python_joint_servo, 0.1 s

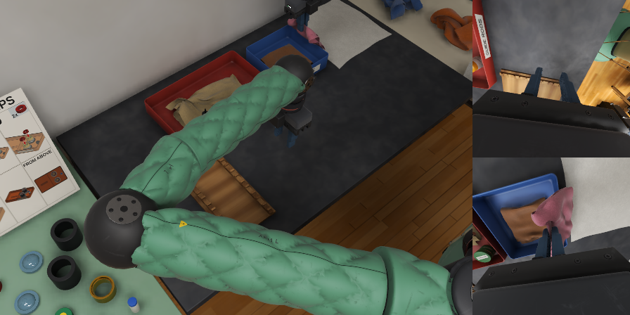R joints 94 36 -97 81 90 -89 44, 923 -226 124, 0 -9 -100, 0 -100 9, 5. L joints 104 45 -104 125 95 -81 -11, 617 125 153, 0 0 -100, -100 0 0, 36. Torso joints 665. Base. Camera 106 683 1091, 46 -37 -81, -62 -78 0
right.servo_j([1.632, 0.626, -1.695, 1.407, 1.565, -1.547, 0.776])
right.gripper.move(0.005)
left.servo_j([1.807, 0.788, -1.813, 2.182, 1.654, -1.415, -0.200])
left.gripper.move(0.036)
torso.move(0.665)
base.move(0.000, 0.000, 0.000)

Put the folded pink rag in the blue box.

right.servo_j([1.628, 0.603, -1.702, 1.403, 1.551, -1.554, 0.795])
right.gripper.move(0.000)
